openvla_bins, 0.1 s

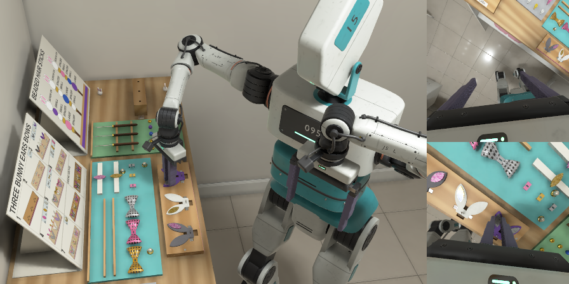R -146 125 1700, -4 76 65, -60 -53 60, 17. L 239 158 1186, -4 76 65, -77 -43 47, 128. Base. Camera 1235, 4 -76 -65

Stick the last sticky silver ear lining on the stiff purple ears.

128 129 129 128 128 128 0 128 128 128 128 128 128 255 128 128 128
